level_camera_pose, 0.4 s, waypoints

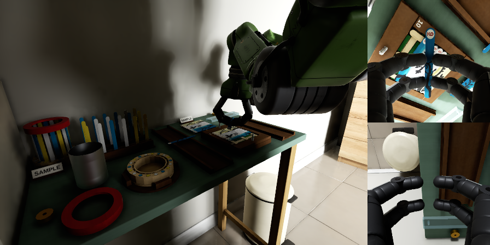R 322 210 776, 0 100 -1, -83 0 -55, 12, tips 18 -14 131, 18 14 130, -18 14 131, -18 -14 130. L 146 212 579, -10 99 3, -93 -10 34, 6, tips 18 11 130, 18 -11 130, -18 -11 130, -18 11 130. Base. Camera 280, -1 33 95, 100 4 0
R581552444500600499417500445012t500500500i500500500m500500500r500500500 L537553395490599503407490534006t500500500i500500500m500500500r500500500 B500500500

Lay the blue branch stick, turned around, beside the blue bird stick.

R580552444500600499417500445012t500501499i500499500r500501500 L546553391492599509436488576000t500498499i500504498m500504498r500495498
